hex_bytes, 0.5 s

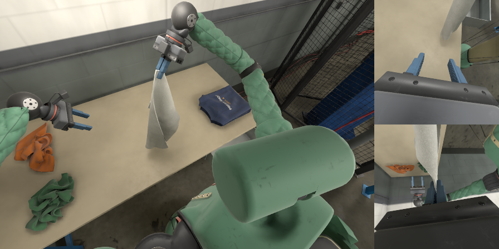R -68 431 517, -40 79 -46, 76 0 -65, 3. L -377 639 428, 56 78 27, 44 0 -90, 59. Base. Camera 1828, 7 82 57, 100 -9 0

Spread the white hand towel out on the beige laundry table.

800800800800800800FE3800800800800800800761800800800
